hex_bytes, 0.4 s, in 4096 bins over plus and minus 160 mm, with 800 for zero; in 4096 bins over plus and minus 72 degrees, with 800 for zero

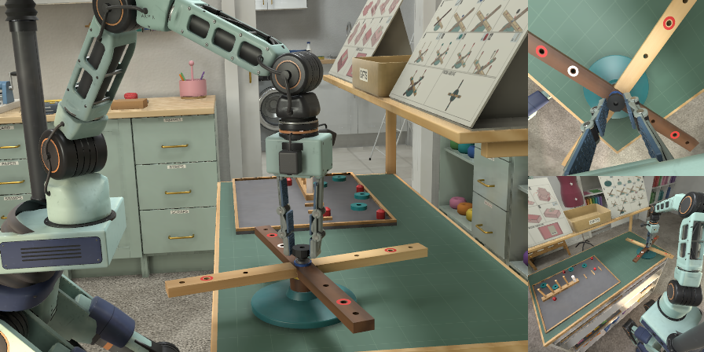R 50 345 995, 0 100 0, 92 0 -40, 33. Base. Camera 1204, -1 22 97, 100 4 0

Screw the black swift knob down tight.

7FC7FC8027FE7F9D06D81800800800
